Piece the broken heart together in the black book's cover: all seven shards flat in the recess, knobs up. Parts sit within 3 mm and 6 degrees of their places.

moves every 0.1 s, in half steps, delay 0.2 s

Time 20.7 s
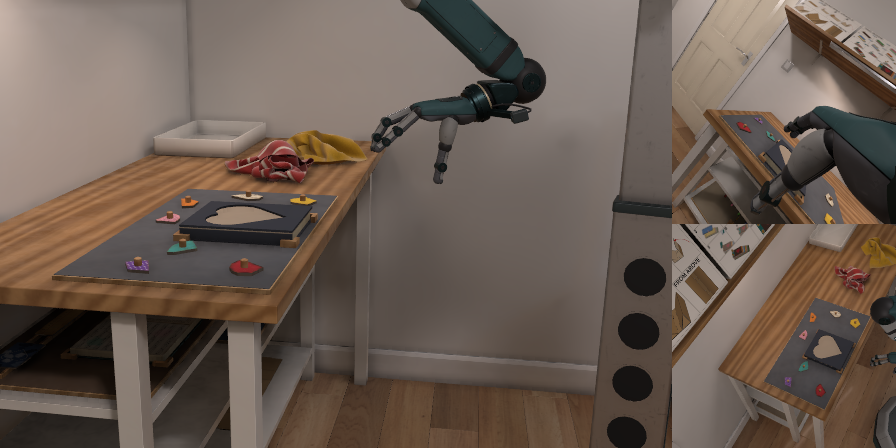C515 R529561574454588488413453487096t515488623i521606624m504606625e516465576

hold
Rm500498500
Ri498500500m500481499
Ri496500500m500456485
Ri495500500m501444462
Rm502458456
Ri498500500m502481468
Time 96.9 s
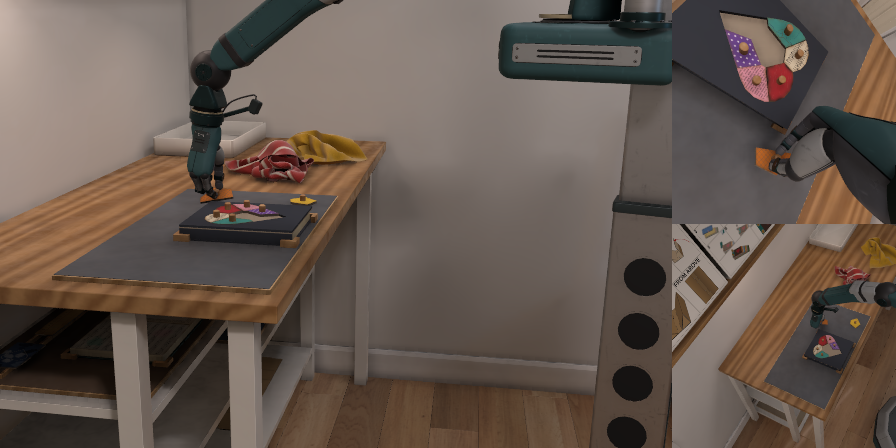C515 R441588635508580560475560424001t515534625i516557625m507543569e515483610

R504506499t501505499i500497500m500500499
R502506500t501504499
Rt500501500i500499500m500501500
R500502500500500500500t500498500i500500499m500500501
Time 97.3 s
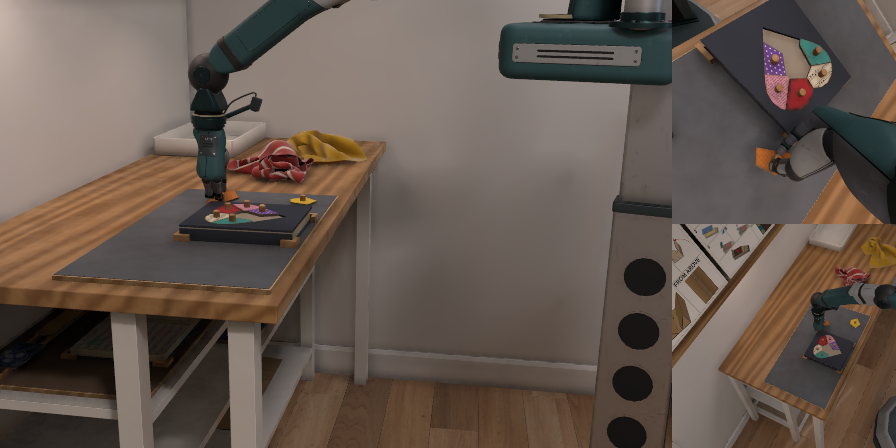C515 R443589634504580560489560421001t515534625i516557626m507543569e515485610

R500502500t500496500i500503499
R500502500t500495500i500505499
hold
R500498500t500498500
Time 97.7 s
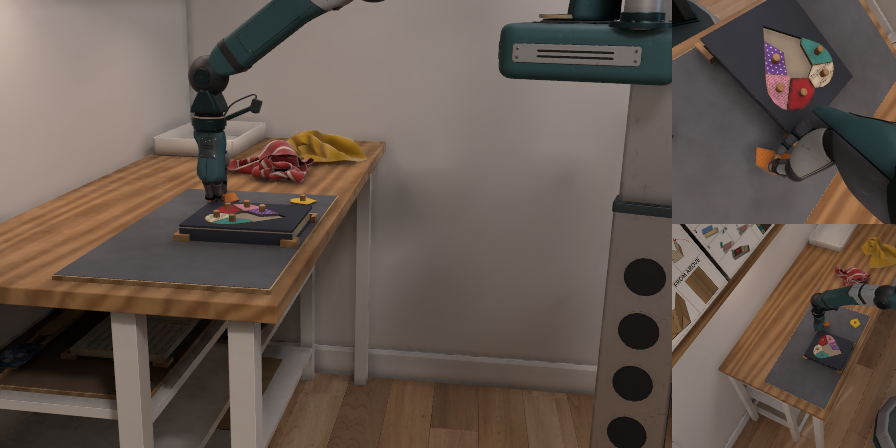C515 R443590634504580560489560421004t515532625i516558625m507544569e515486610

R500492498i499505501
R500484498500502500500i499506501
R500472500501510504500i499505501
R500464502500522508500i499501500m500500502
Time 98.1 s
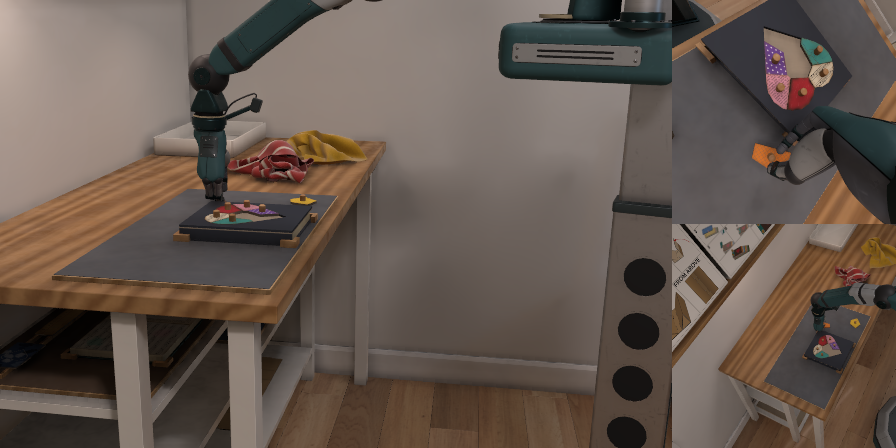C515 R443588634504580560489560421009t515529625i516562625m507544569e514483610

R497470504499542514500
R497484506498562522500t500501500i500499500m500500502
R496494507494578529500m500500502
R498496510489586535500m500500502
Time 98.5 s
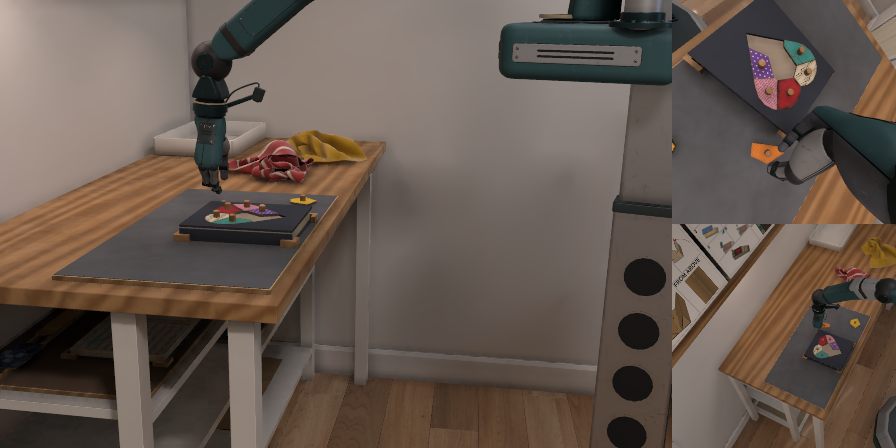C515 R442582634512580559466559426010t515529625i515564625m507543571e515473611

R500496510484590538500m500500502
R500496512480590539500m499500502
R502498513476588540500
R504498513472584541500
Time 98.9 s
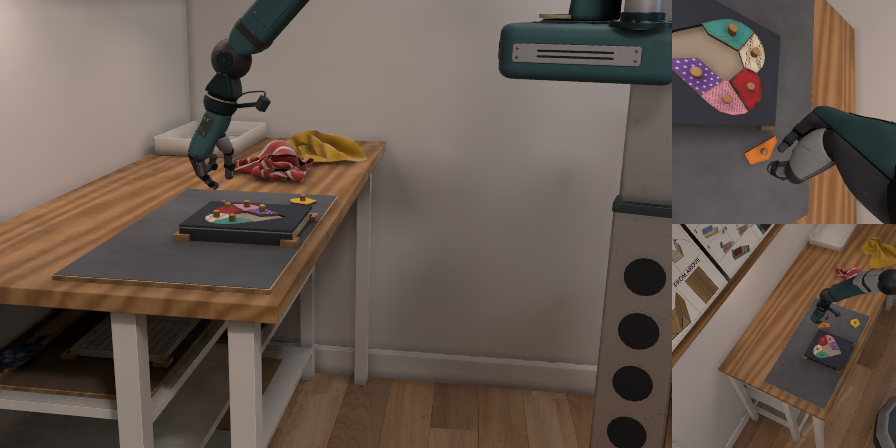C515 R443582636522588542420541457009t515530625i515564625m507543573e516465613

R504500511472574537500
R504504509473560533500
R505514507481542525500
R505520505487526516500
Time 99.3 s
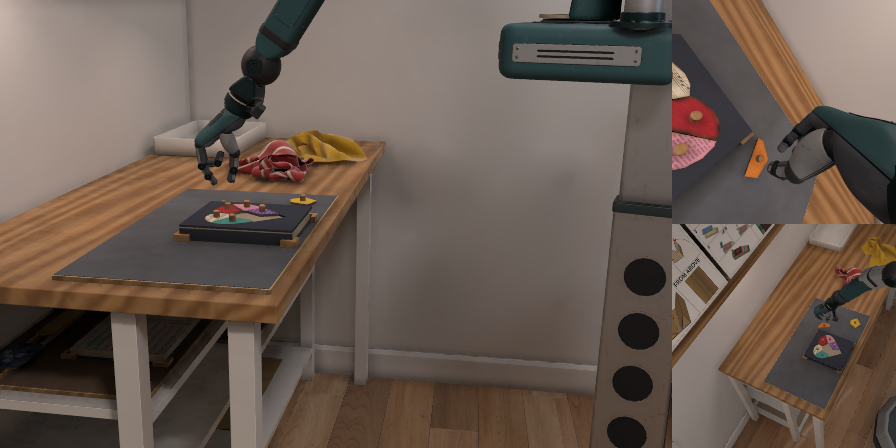C515 R443582637512599512401511509009t515530625i515564625m506543574e519458616

R502520502
R500514502
R500506500500500500500
hold
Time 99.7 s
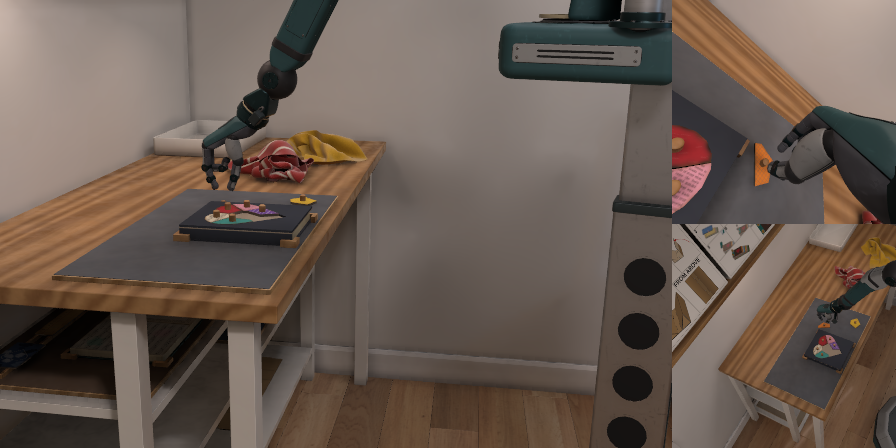C515 R443585638500600500405500530009t515530625i515564625m506543574e519460617

hold
R500504500
R500508498
R501514496
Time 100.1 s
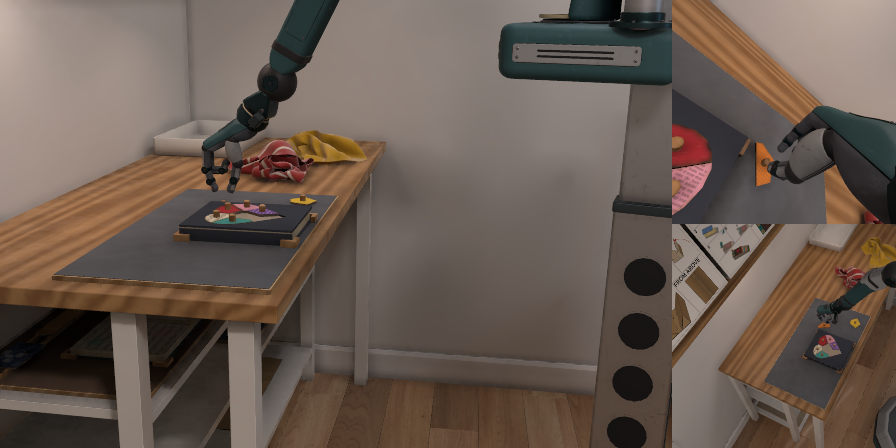C515 R443586638500600500405500530009t515530625i515564625m506543574e519461617

R501518494
R501522496
R502522498t500506500i500495500
R502516500
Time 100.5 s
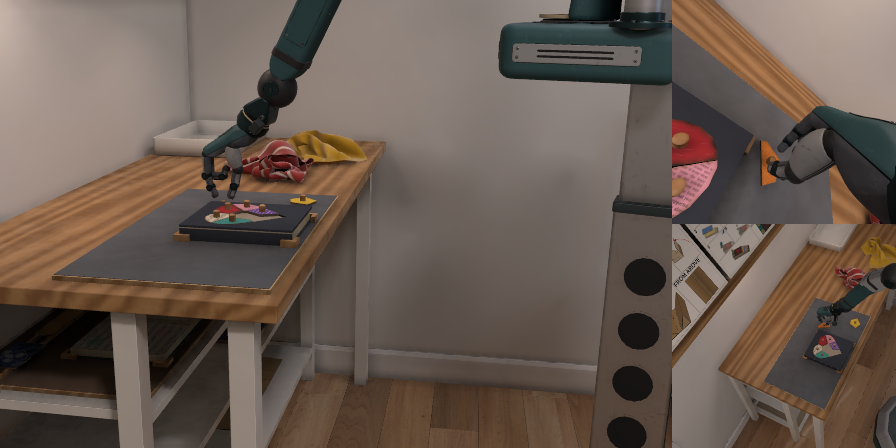C515 R443590637500600500405500530009t515530625i515564625m506543574e518463617

R500508502i500495500
R500504500t500503499i500497499
Rt500504499i501496499m500500498
Rt500505499i501495499m501500497
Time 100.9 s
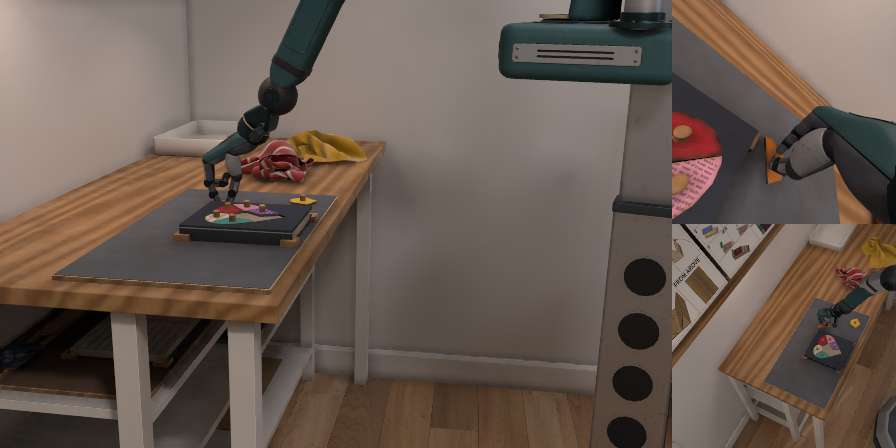C515 R443593637500600500405500530001t515535624i516559625m506543574e517466617

hold
R500498500m500500497
R500492500m500500497
R500480500
R505460493502498502500
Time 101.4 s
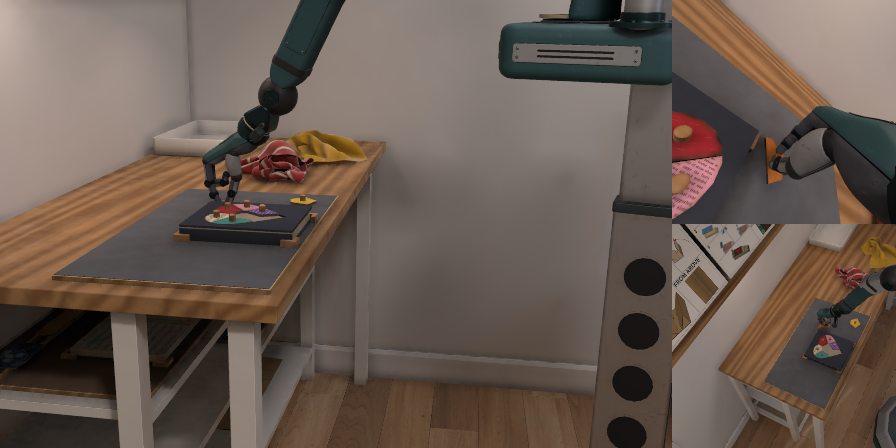C515 R443592637500600500405500530000t515536625i516559626m507543571e517466617

R512446482
R525448458501494504500
R539460434501490506500
R554478411502486509500
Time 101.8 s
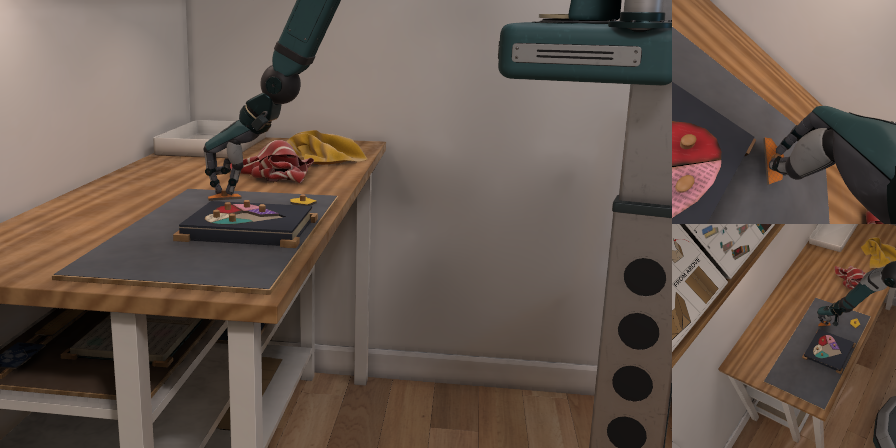C515 R445583634498600501404498529000t515535625i516558626m507543569e519455615

R563494398502482509500
R568502391502480511500
R566502393502480511500
R555504407500482508500
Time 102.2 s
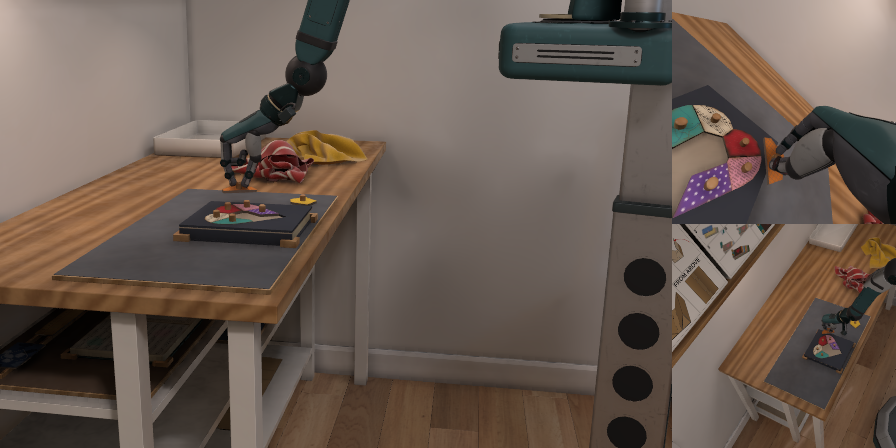C515 R455579618492600502402492519000t515536625i516558626m507543569e520447608

R543508427499486506500
R526516452499492504500
R513520474500496502500t501504499
R504516489
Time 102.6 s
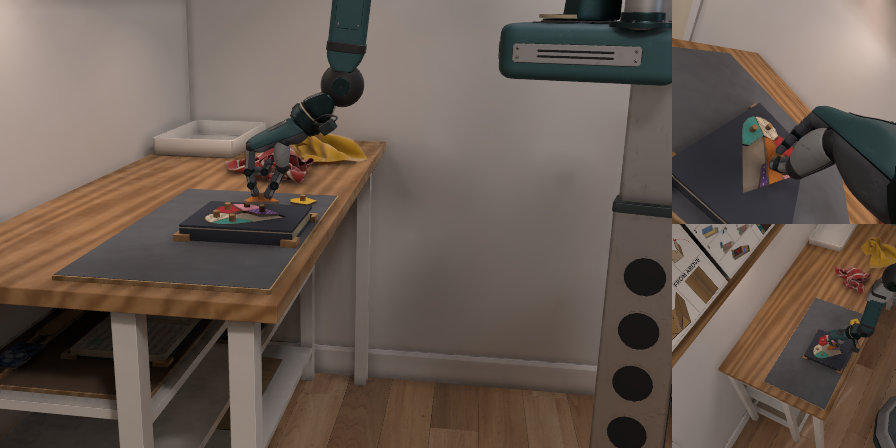C515 R468580597485599502401485506000t515535625i516558626m507543569e519446597

R501510496
R500506498500500500500
hold
hold
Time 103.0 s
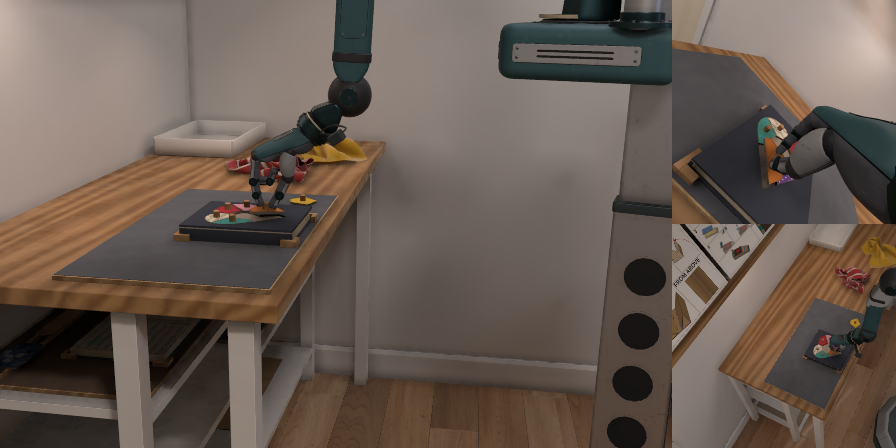C515 R468583595484599501401484505000t515535625i516558626m507543569e518449596

hold
R500500502498502502500
R500502502495504503500
R502506500
R502506500500500502500
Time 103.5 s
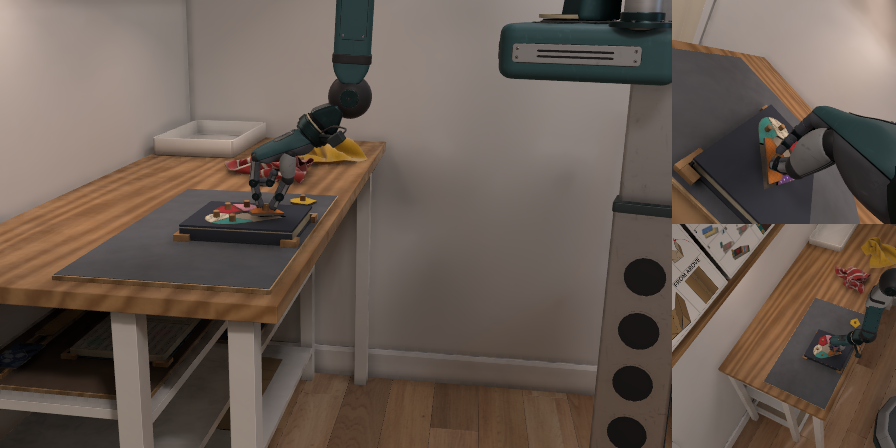C515 R468584595483599501402483506000t515535625i516558626m507543569e518449596

R502506500
R504504503
R506502503
R504502503500500498500
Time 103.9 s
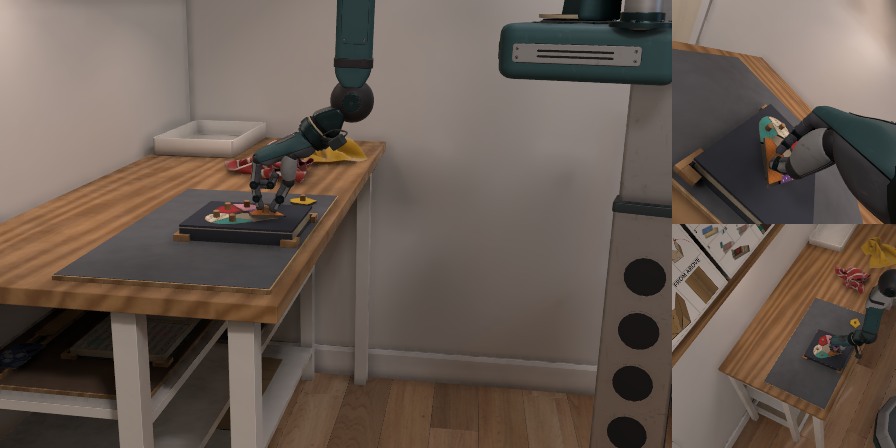C515 R469585595482598500402482507000t515535625i516558626m507543569e518451596

R500504502500500492500
R496504501499500485500t502504499i500497499
R496504499500500482500
R496504499500500482500
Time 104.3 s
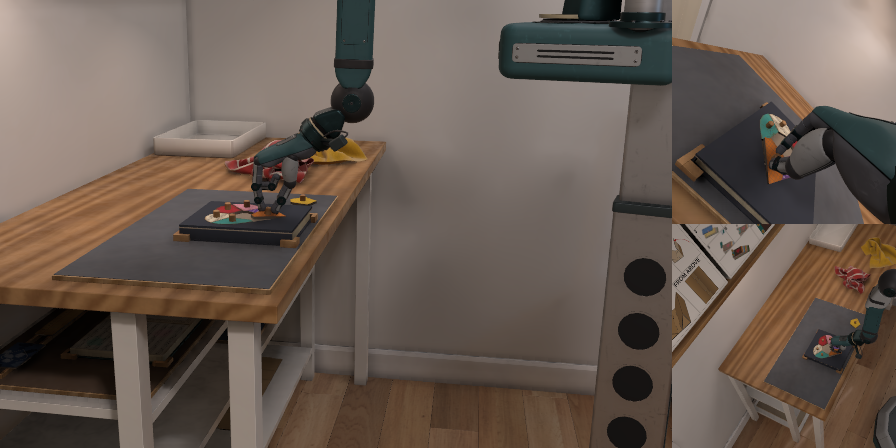C515 R469586596486599500401486507000t515535625i516559626m507543569e518450597

R496502499498500487500
R498502500499500494500
R500502500
hold
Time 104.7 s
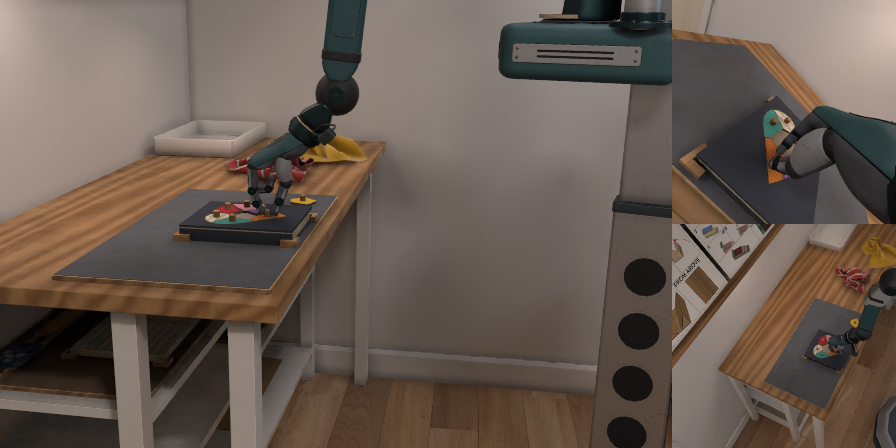C515 R469586596497600499400497507000t516536625i516559626m507543569e518449597

R502502500
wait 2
Rt500502499
Rt500501500i500499500
Rt500499500i500501500
Rt500497500i500503500
R500500500t500494500i499505500
Ri499505500m500500502
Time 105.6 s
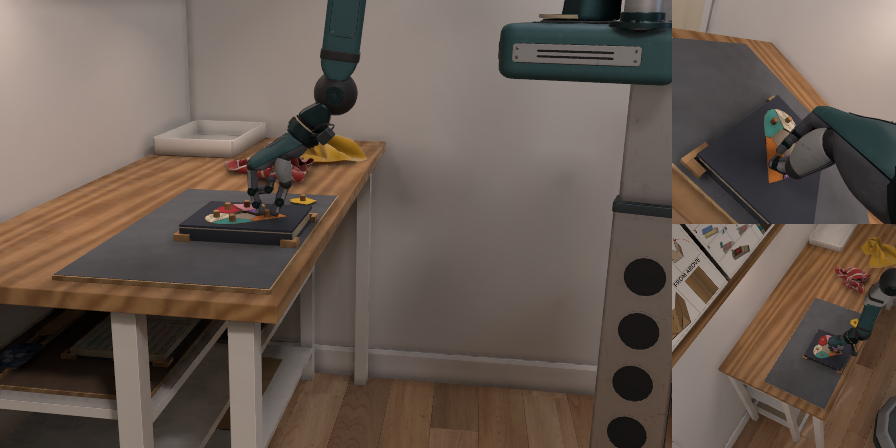C515 R469587595498600499400498507001t516536625i516560626m507543569e518449596

Rt499496500i499503500
Rm500500502
R500498500t499500500i500499500m500500502
R500492500m500500502
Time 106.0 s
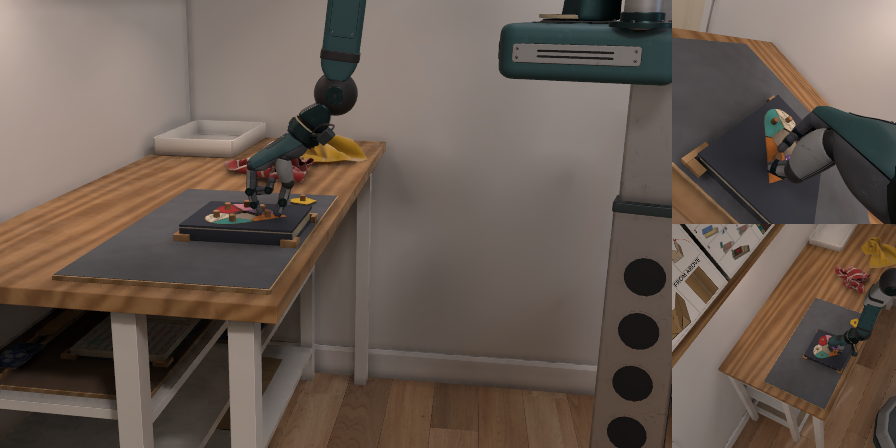C515 R469587595498600499400498507009t516530625i515565626m507543571e518449596

R501482504m500500502
R504474519500504500500m499500502
R509472538500508500500
R516482566500514498500
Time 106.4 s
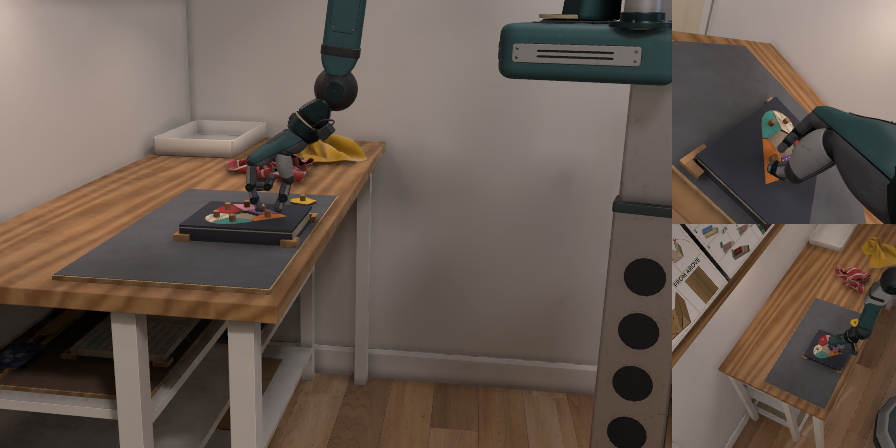C515 R469583597497600500400497508009t515530625i515564626m507543573e520446597

R521492592500520498500
R526498609500524498500
R528500618500526498500
R529500622500528498500
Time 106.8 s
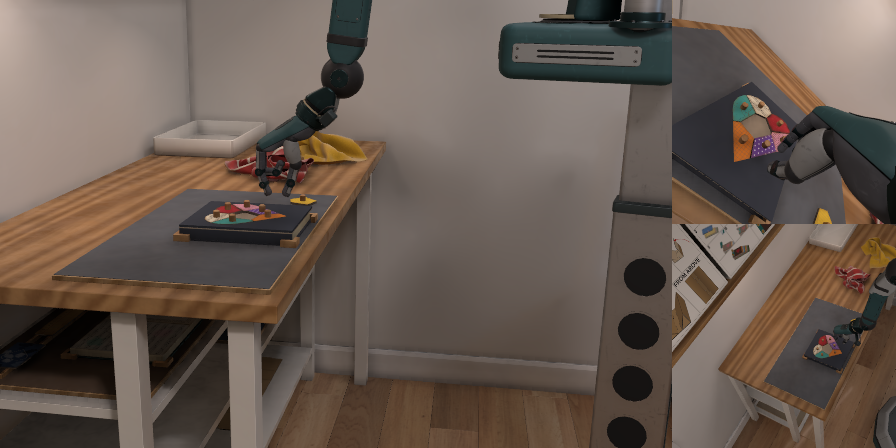C515 R473581615498600500402498522009t515530625i515564626m506543574e522443608

R529500624500528498500
R526502615500524498500
R525508601502520498500
R520518577502516500500
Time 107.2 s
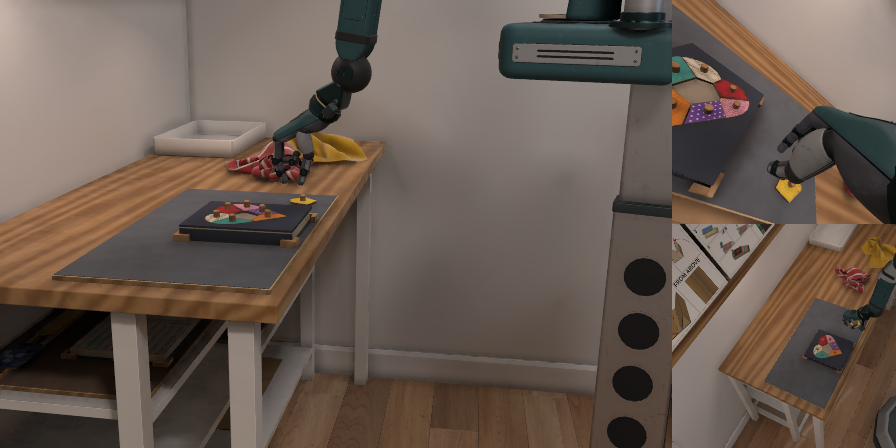C515 R478581637499600500408500539009t515530625i515564626m506543574e526443619

R512524551500510500500
R507522528
R504514511500502500500
R501508504
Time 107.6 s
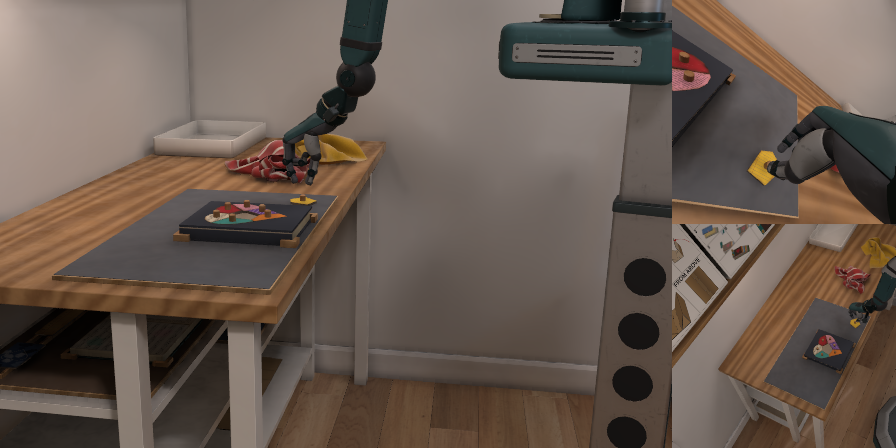C515 R482585651500600500412500548009t515530625i515564626m506543574e528446629

R502504502
hold
R500500500
hold
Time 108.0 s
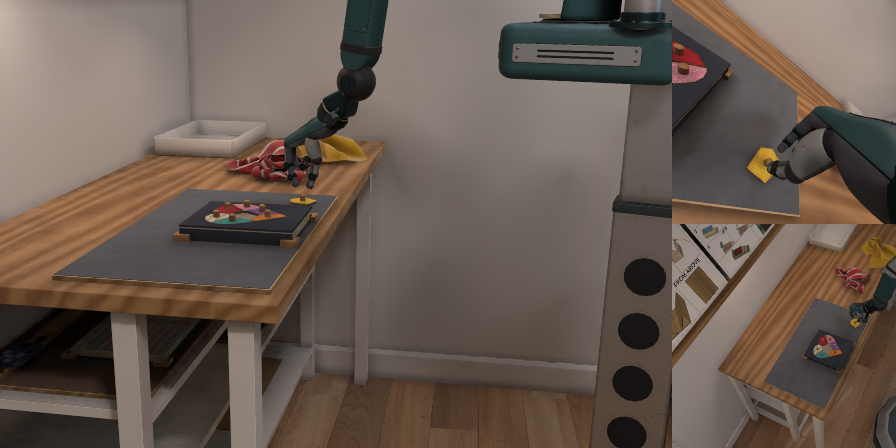C515 R482587651500600500413500549009t515530625i515564626m506543574e528448630

hold
R500504500
R500508500
R500512500
R500518500
R500522500
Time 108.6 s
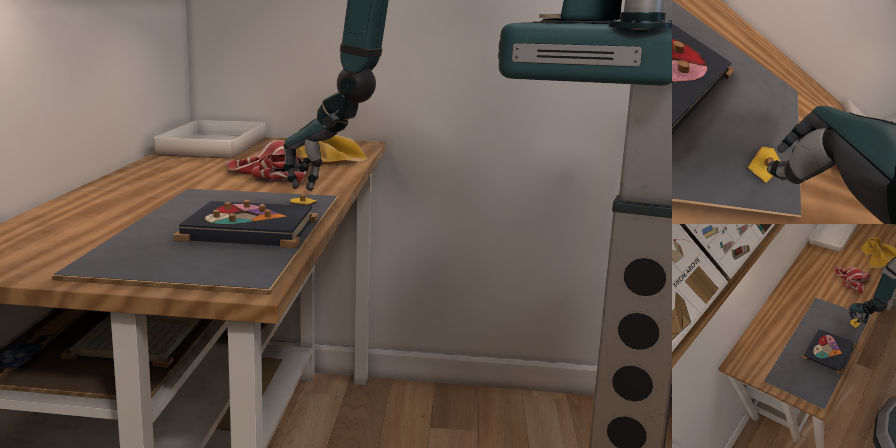C515 R482588651500600500413500548009t515530625i515564626m506543574e528450631

R500520500t500506500i501493500
R500514500
R502510500t500506500
Rt500505498i501494498
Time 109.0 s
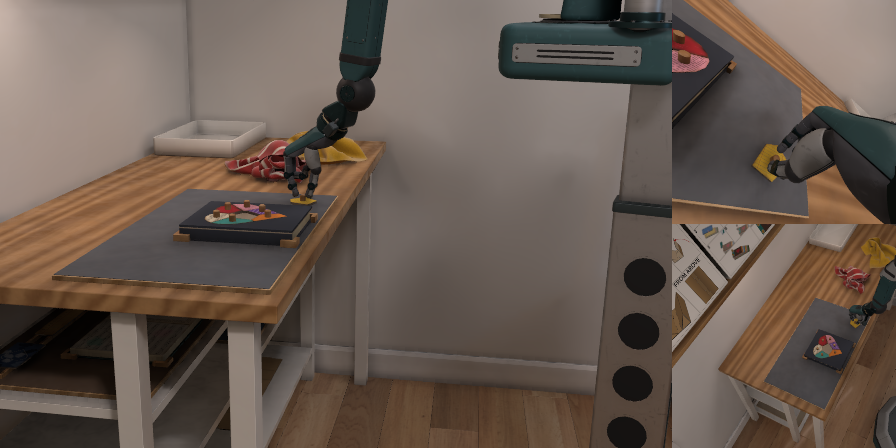C515 R482592651500600500413500548005t515532625i516561626m506543574e527453631

Rt500503499i500498499
hold
Rt500504499i500498499
R500498500i501495499
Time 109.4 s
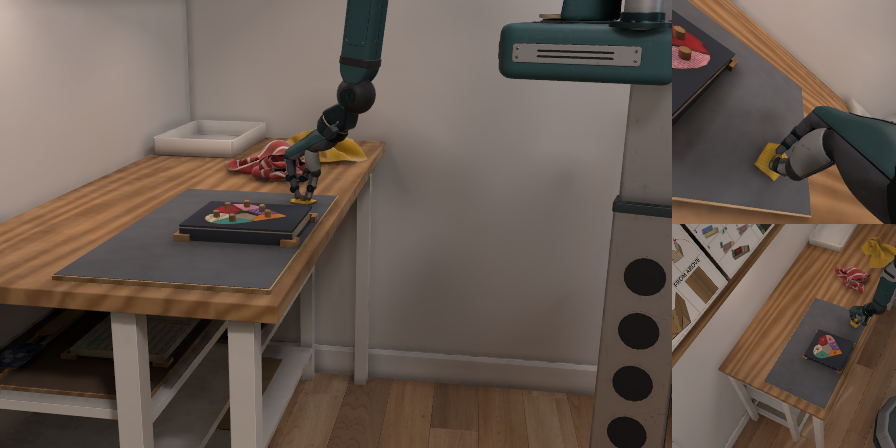C515 R482593651500600500413500548001t515534624i516558626m506543574e526454631

R500494500m501500497
R500488500500502502500
R502484502493512503500m500500497
R503484505485524505500m500500497
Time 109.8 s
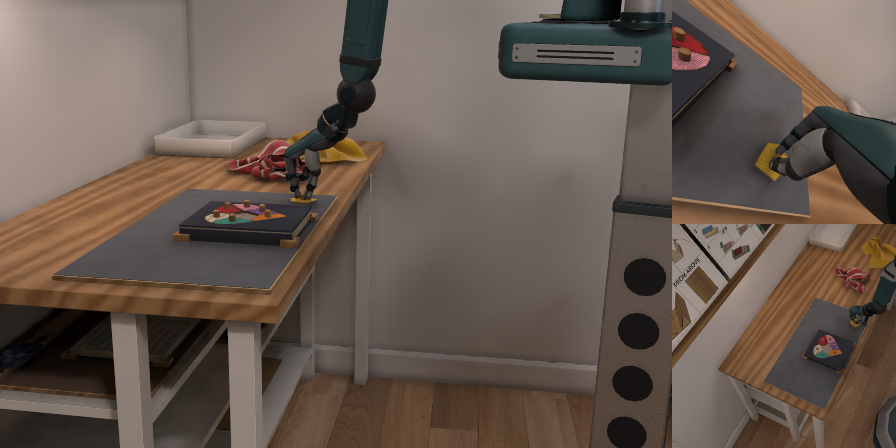C515 R482592651500600500413500549001t515535624i516558626m506543573e527454631

R505492507478534510500
R505500507475540511500
R505504507482530509500
R503506505491516504500
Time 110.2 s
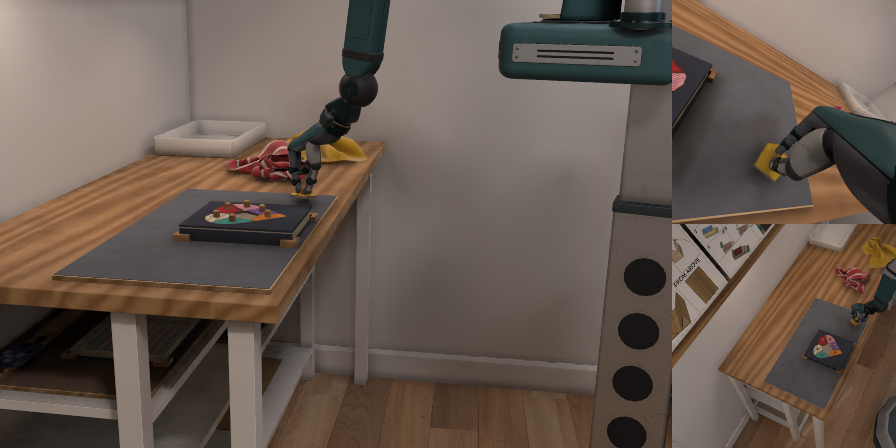C515 R483590652491599486426503568001t515535624i516558626m506544569e528452632

R502506502
R500506500500502502500t500503499i500496499
R500504500t500501500i500499500
R500504500500500500500t500499500i500501500
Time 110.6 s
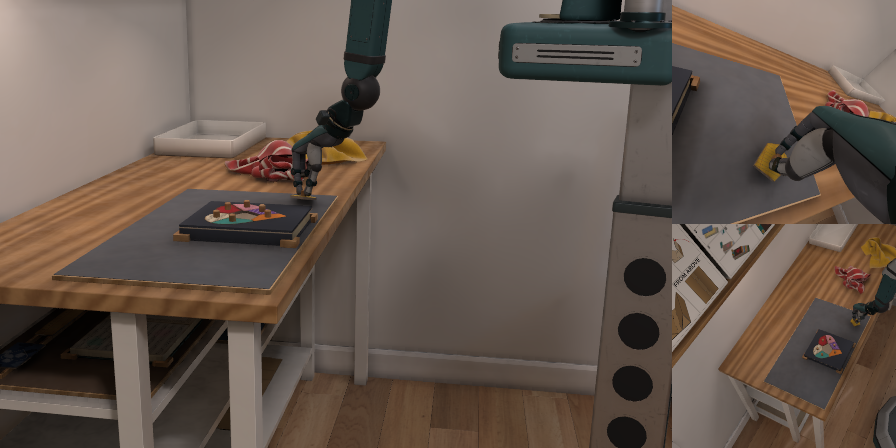C515 R483591652488598483431505573001t515535624i516558626m506544569e528453633

Rt500497500i500503500
R500502500t500495500i500505500
R500500500t500494499i499507499m500500502
R500498500t500498500i499504500m500499503
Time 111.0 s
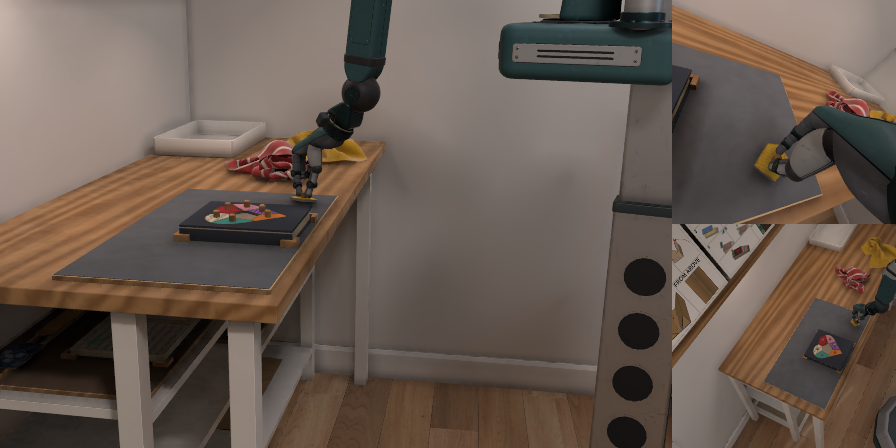C515 R483591652488598483432504573004t515533625i516559626m506544569e528453633

R500492500i499502500m500499503
R500486500500498498500m500500502
R498480498507490497500m500500502
R499478496513480494500m500501502
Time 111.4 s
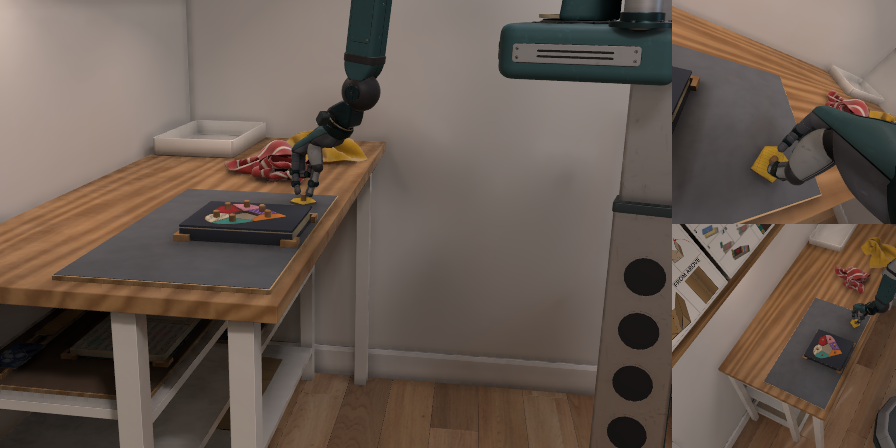C515 R483590652488598483431505573009t515529625i515564626m507543572e528452633

R497484495518468489500
R495492493523462488500
R495496495520468492500
R497498495513480494500
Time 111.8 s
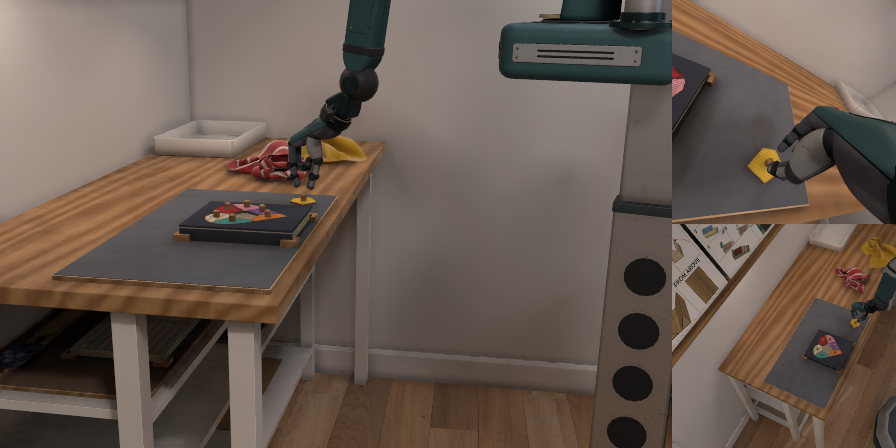C515 R482587652496600492420501559009t515530625i515564626m507543574e529449632

R498500498505490497500
hold
R500502500500500500500
hold
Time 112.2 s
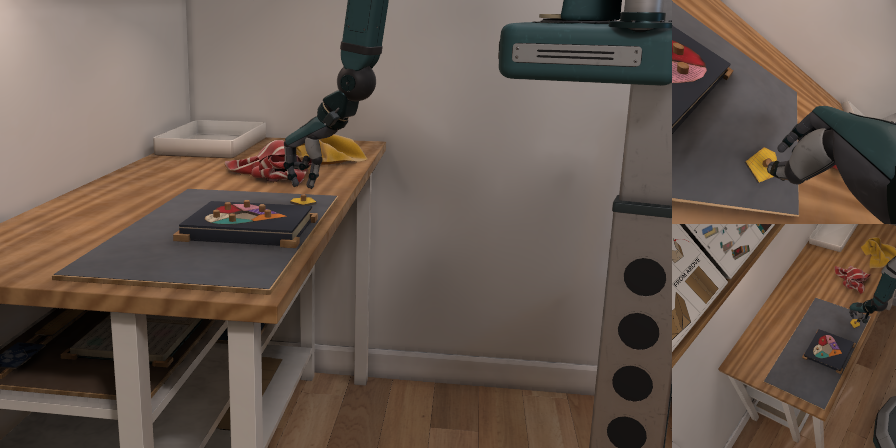C515 R482587652500600500412500548009t515530625i515564626m507544574e528448630

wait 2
R500502500
R500506500
R500512498
R502518498
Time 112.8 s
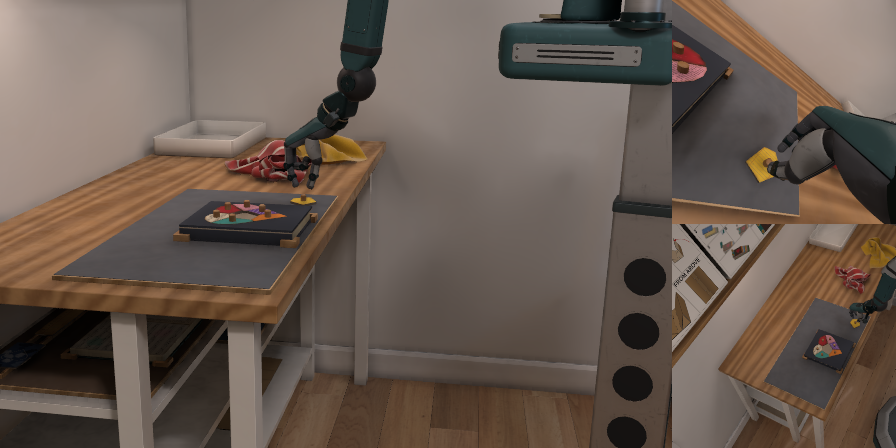C515 R482587652500600500412500548009t515530625i515564626m507544574e528449630

R502522498
R502520500t500506500i501493500
R500514500
R500510500t500506500
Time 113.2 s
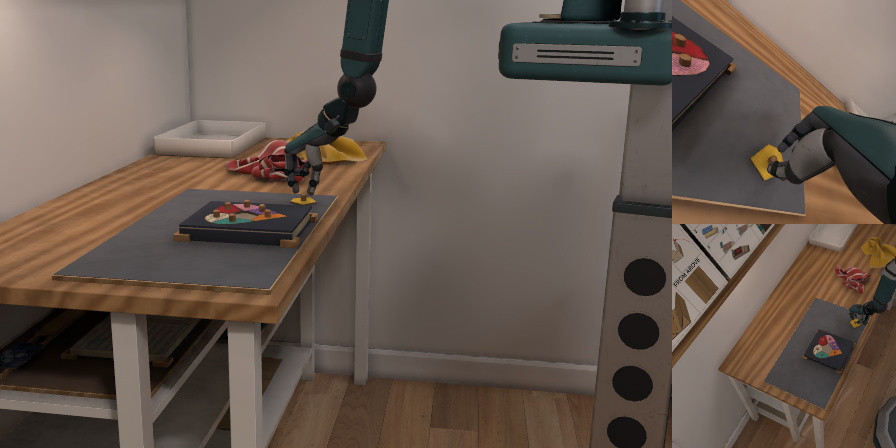C515 R482591651500600500412500548009t515530625i515564626m507544574e527452631

Rt500503499i500495498
Rt501504498i501494498m500500498
Rt501505498i501494498m500500497
Rm500500497
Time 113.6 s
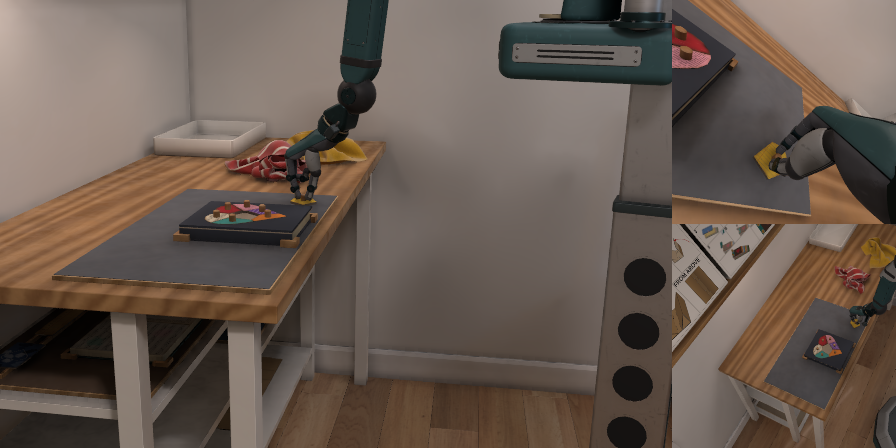C515 R482593651500600500412500548002t515534625i516558626m507544574e526454631

R500498500t500505499m500500497
R500490500m500500497
R500480500
R497462493500498500500
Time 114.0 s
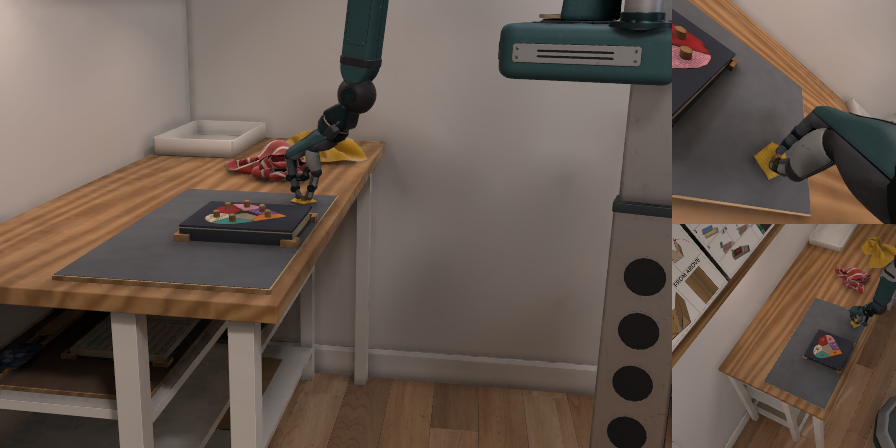C515 R482593651500600500412500548001t515534624i516557625m507544571e526454631

R491450482500496498500
R481452462499490496500
R469462439497484495500
R458478412497478493500
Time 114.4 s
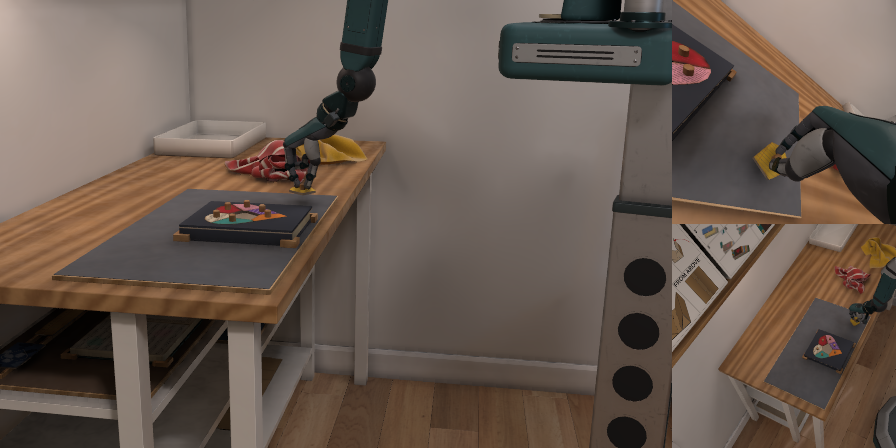C515 R482585650500600500412500547001t515534624i516557625m507544569e528447629

R449490396498474491500
R445498387498472489500
R443500385498472489500
R445500385498474491500
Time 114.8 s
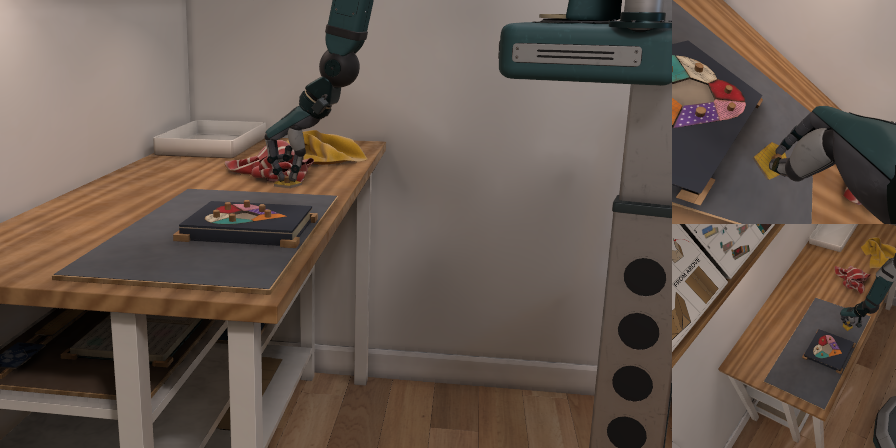C515 R472580630506600499405506530001t515535624i516557625m507544569e524442614

R448500390498476491500
R457502406500480492500
R467506428499484494500
R478512455
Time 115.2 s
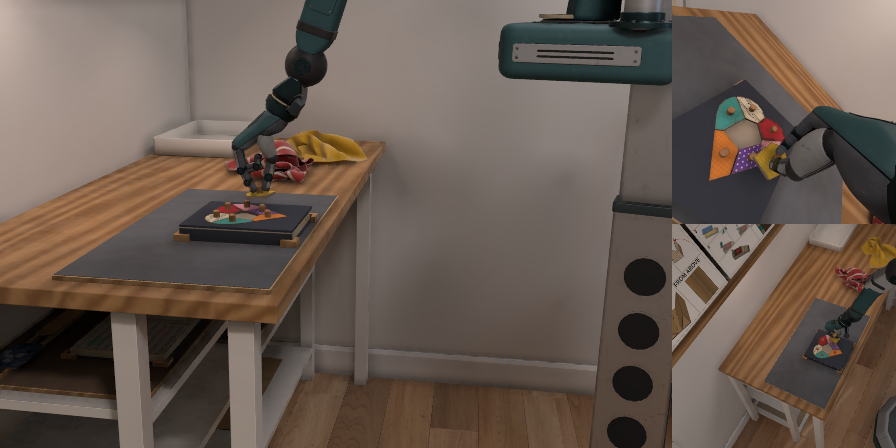C515 R462580609513599500402513513001t515535624i516557625m507544569e521444604

R490516476500496500500
R496514489
R501512496
hold
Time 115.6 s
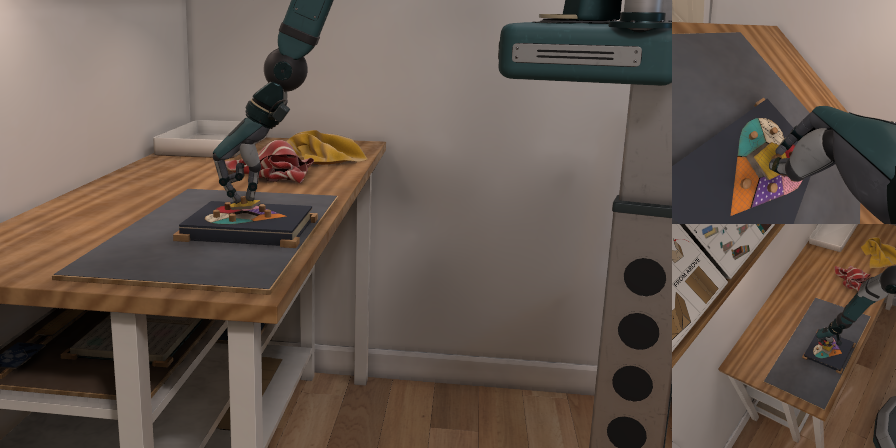C515 R457582599516599501401516505001t515535624i516557625m507544569e519448598

hold
hold
R500500500499502504500
R502502500498502508500
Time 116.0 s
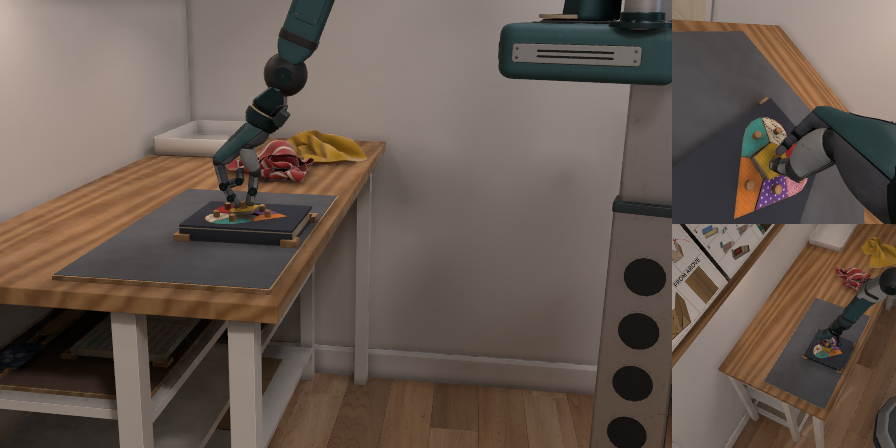C515 R457584599516599501401516505001t515535624i516557625m507544569e518449598

R502506500
R500508500
R498506502
R496504501500500502500
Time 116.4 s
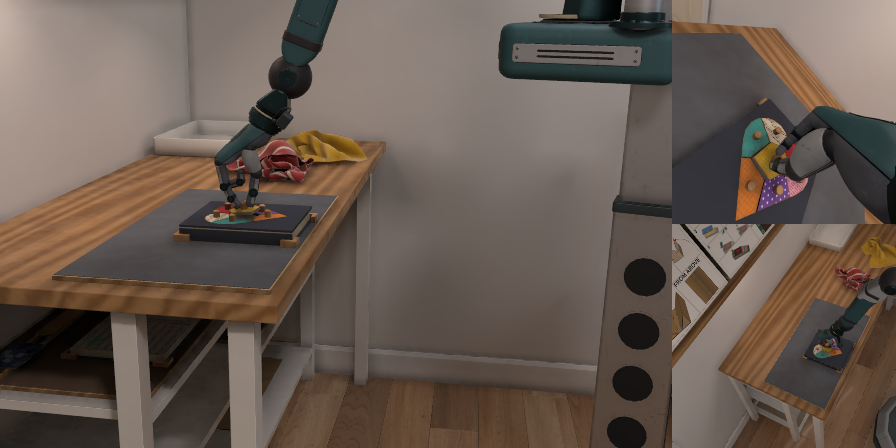C515 R457584598513599500401513506001t515535624i516557625m507544569e518449598

R500504500501500506500
R504504501500500512500
R506504499501500516500
R506504499500500518500
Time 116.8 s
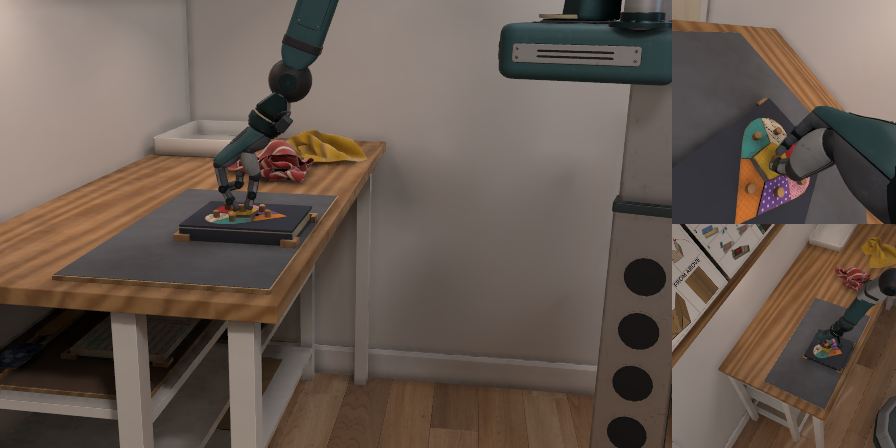C515 R457586599509600500401509506001t515534624i516557625m507544569e518451598

R506504499501500515500
R504504501500500510500
R502504500
hold
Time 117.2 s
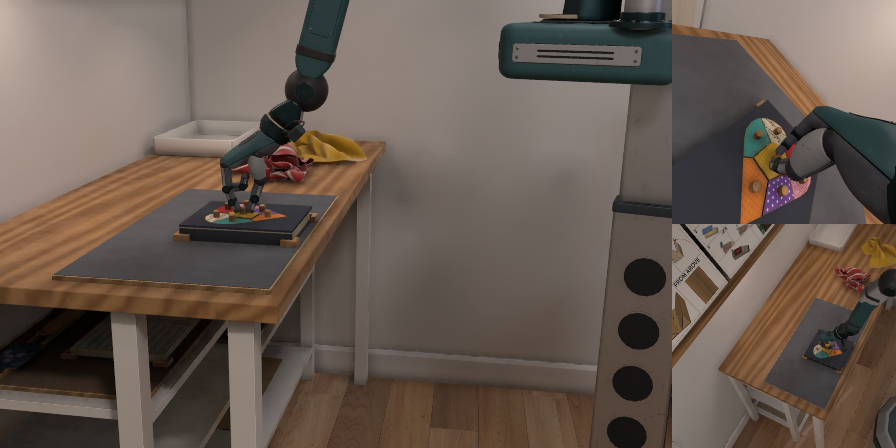C515 R457586598499600501400499506001t515534624i516557625m507544569e517451598

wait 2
Rt501503500i500498500
Rt500499500i500499500
Rt500498500i500502500
Rt500496500i500504500
Rt500496500i499505500
